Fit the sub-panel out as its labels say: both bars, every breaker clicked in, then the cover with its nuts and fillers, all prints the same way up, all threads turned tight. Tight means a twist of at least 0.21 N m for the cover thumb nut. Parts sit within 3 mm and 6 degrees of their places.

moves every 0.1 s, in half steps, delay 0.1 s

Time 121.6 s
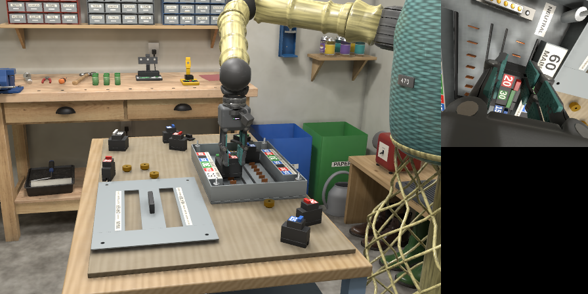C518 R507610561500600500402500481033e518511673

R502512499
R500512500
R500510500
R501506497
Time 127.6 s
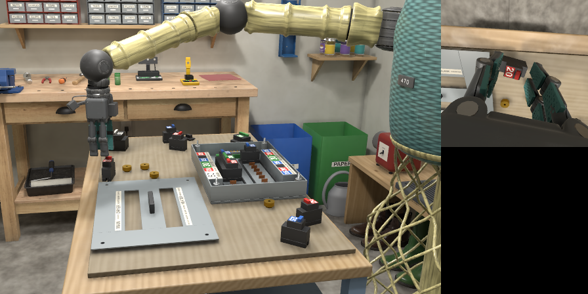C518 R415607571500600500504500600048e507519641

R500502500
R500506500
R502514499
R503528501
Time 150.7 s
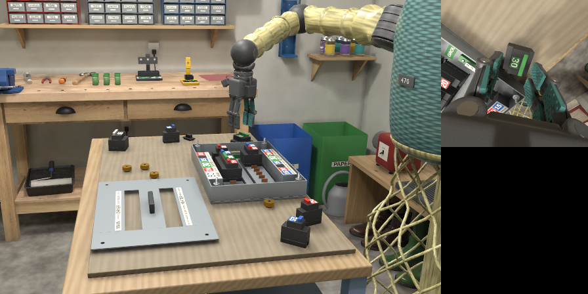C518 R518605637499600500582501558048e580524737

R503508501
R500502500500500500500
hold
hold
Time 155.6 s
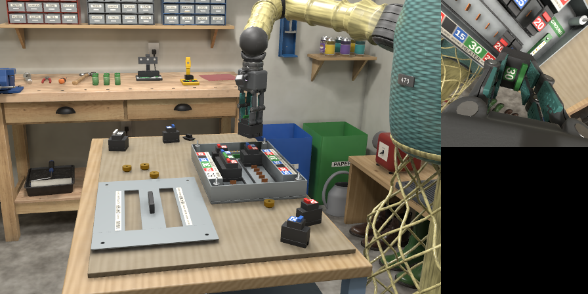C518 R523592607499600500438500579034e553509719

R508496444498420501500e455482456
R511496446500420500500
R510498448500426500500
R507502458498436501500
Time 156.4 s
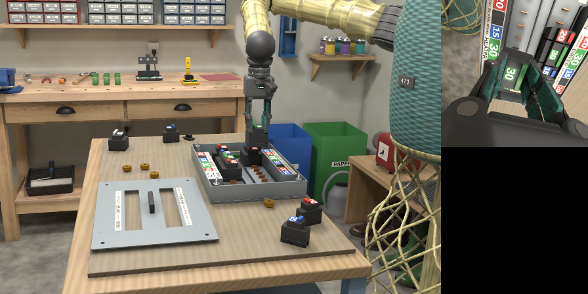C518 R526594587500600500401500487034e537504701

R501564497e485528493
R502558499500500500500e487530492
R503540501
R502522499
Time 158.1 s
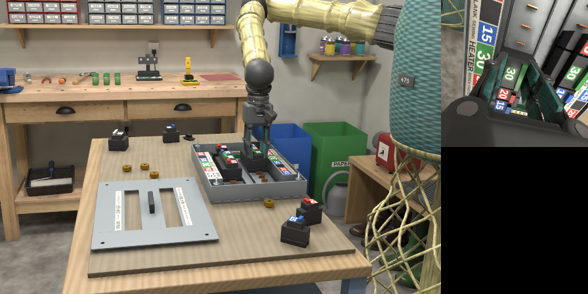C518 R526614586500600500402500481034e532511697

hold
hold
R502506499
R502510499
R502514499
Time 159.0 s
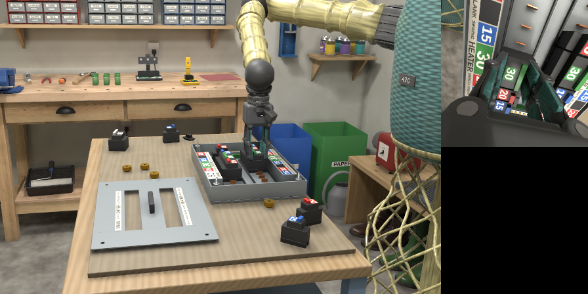C518 R526614586500600500402500481034e532511697

R500524500
R500512500
R500500500
R500496500
R500494500
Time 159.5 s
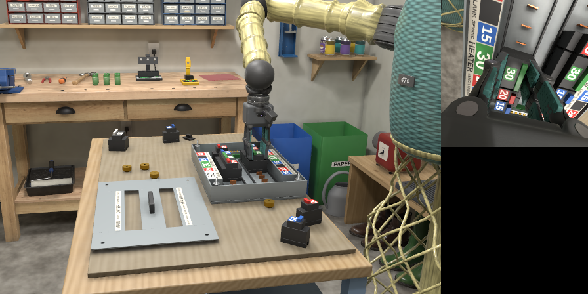C518 R526614586500600500402500481034e532511697

Re504508505
hold
hold
hold
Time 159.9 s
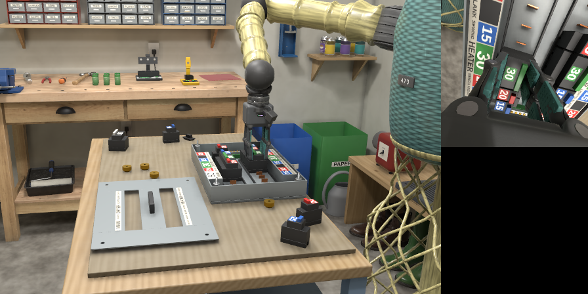C518 R526614586500600500402500481034e532512697

R502498499500500500500
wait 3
R502500499500500500514
hold
hold
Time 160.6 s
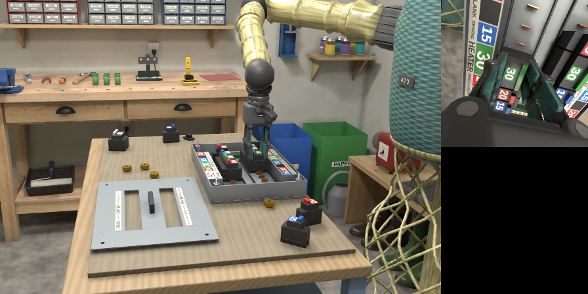C518 R526614586500600500402500481034e532512697

hold
R500496500
R500488500
R497476499499500498500
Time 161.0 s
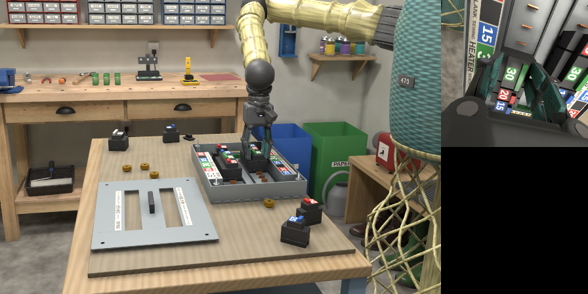C518 R526614586500600500402500481048e532512698

R496462499
R487454505
R471462514500502500500e519492523
R449478524e521502524
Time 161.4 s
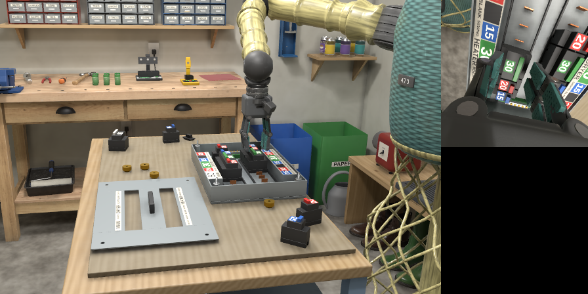C518 R525608586501600499402500481048e534508699

R425492534500504500500e519504523
R409498542500506500500e518504521
R395500546501506502500e514502516
R392502550501508502500e510508511
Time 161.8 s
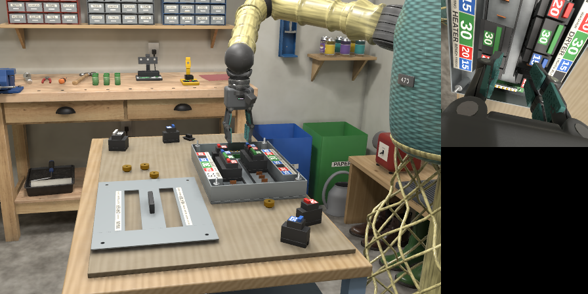C518 R510603594501600499401501484048e538509705

R390498550501508502500e507502508
R389500553501506502500e499500498
R388500551501506502500e497502497
R388500551501508502500e490506491
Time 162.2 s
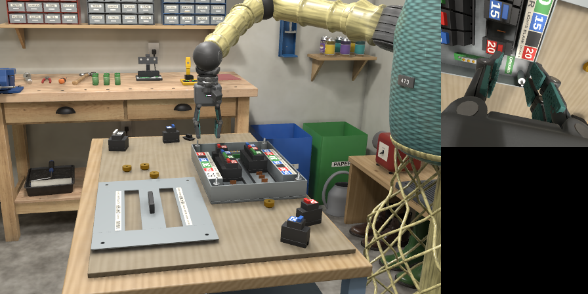C518 R486603605501600499401501489048e540510706

R388500551503506501500e483504482
R388500551501506502500e480502477
R388500549501508502500e479502476
R388500549501508502500e475504470
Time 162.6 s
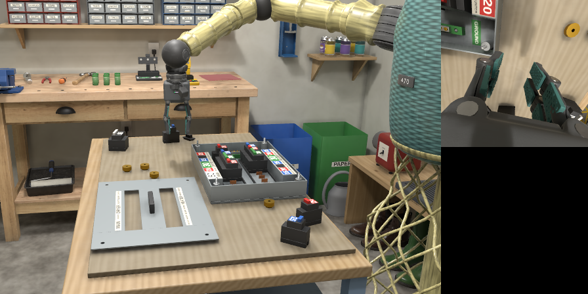C518 R465603615501600499400501494048e537510703

R388498549501506504500e471506465
R387498552501506504500e467510460
R388500551501506502500
R395500546501506502500
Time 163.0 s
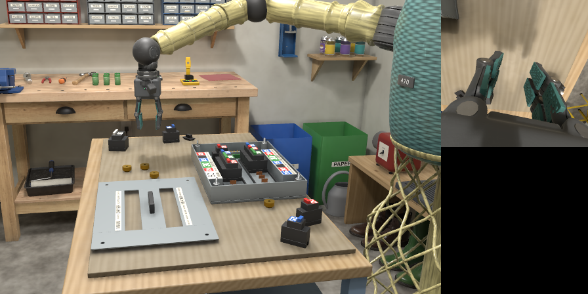C518 R441603626501600499400501499048e531512696

R402500542503506503500
R421502534503506503500
R444506521e477518464
R465512514e486520477
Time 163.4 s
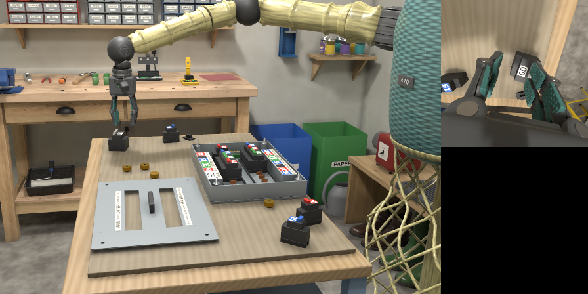C518 R417604638501600499400501504048e523514684

R483516506501502502500
R494514500
hold
R501500497
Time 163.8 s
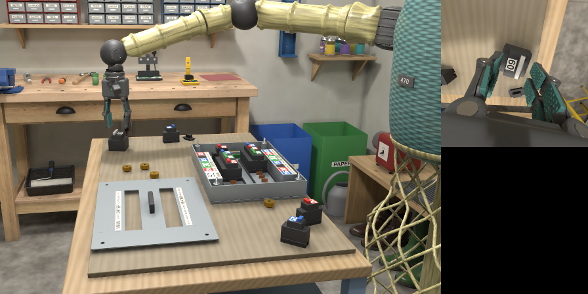C518 R412607640501600499400501505048e521518681

hold
hold
R502506499
R501514497503498501500
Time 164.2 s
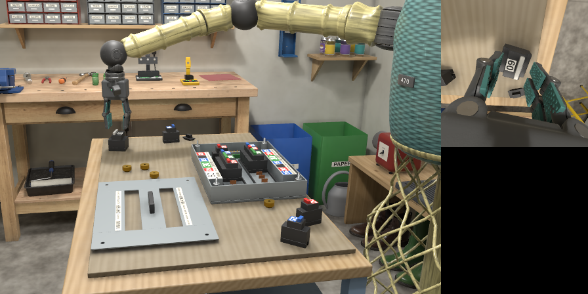C518 R412607640500600499400500505048e521518681

R503528497
R503538497
R502534499
R500518500
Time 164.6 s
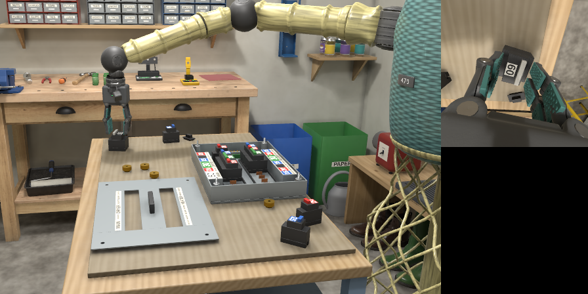C518 R413612640500600500400500504048e520520680

R500506500
R501500497
hold
R501498497500498500478
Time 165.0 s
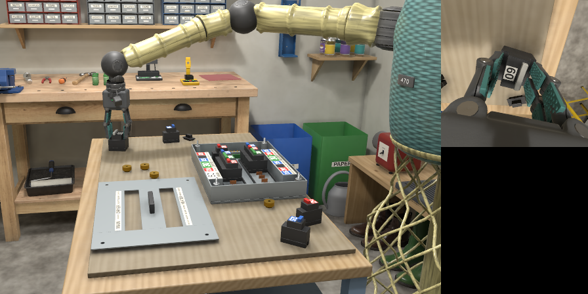C518 R412616640500600500400500505048e520521679

hold
R502498499500500500500
hold
hold
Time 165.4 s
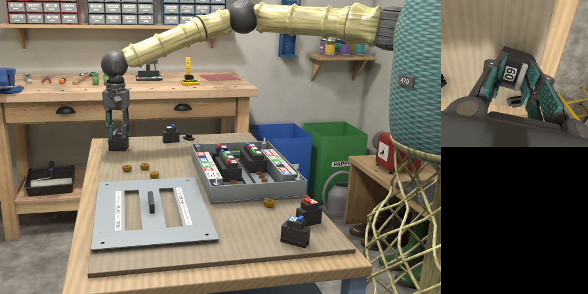C518 R412616640500600500400500504034e520521679

R501494497
R501486497
R501466497e504488507
R502450499e506486511
R502442499
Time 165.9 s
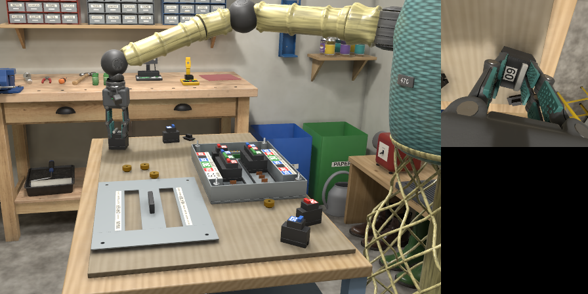C518 R412614640500600500400500504034e520520680

R502446499
R499460498
R500478500
R502492499
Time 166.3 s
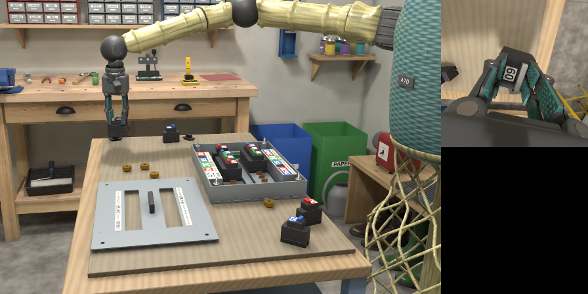C518 R412603640500600500400500504034e521515681

hold
hold
hold
R501488497
R501478497
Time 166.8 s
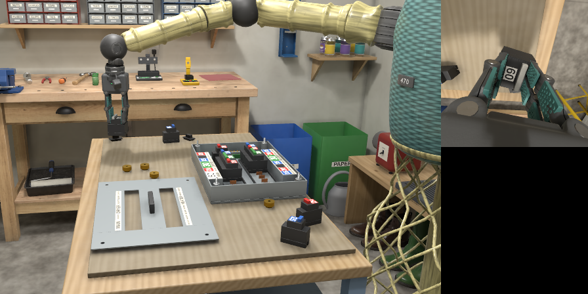C518 R413602640500600500400500504034e521515681

R508462493
R519450483
R539458466500498500500e517480524
R557474449500496500500e518486528
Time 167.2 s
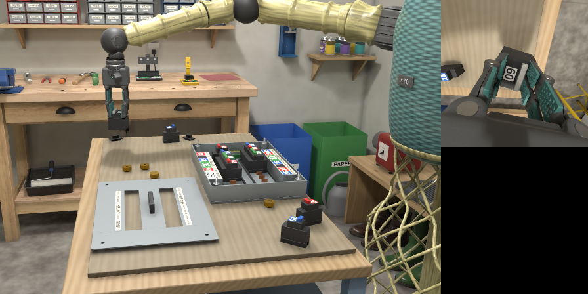C518 R414596638500600500400500504034e523511683

R575490434500494500500e520484529
R589494421499494498500e519482525
R599496413499494498500e516488522
R600496411499492498500e512490515
